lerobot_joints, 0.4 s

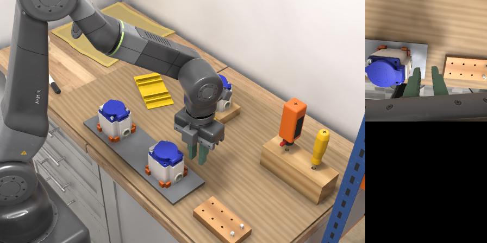R joints 19 28 96 1 56 -30, 443 -199 135, 0 1 -100, 18 -98 -1, 19. Torso joints 487. Base. Camera -133 -793 991, 49 56 -67, 75 -66 1
{"j1.pos": 19.0, "j2.pos": 27.5, "j3.pos": 96.3, "j4.pos": 0.6, "j5.pos": 56.2, "j6.pos": -29.9, "grip.pos": 17, "t1.pos": 486.5, "forward.pos": 0.0, "left.pos": 0.0, "turn_left.pos": 0.0}

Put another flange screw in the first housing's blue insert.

{"j1.pos": 30.8, "j2.pos": 34.7, "j3.pos": 87.9, "j4.pos": 0.0, "j5.pos": 57.4, "j6.pos": -19.7, "grip.pos": 17, "t1.pos": 486.5, "forward.pos": 0.0, "left.pos": -0.2, "turn_left.pos": 0.0}
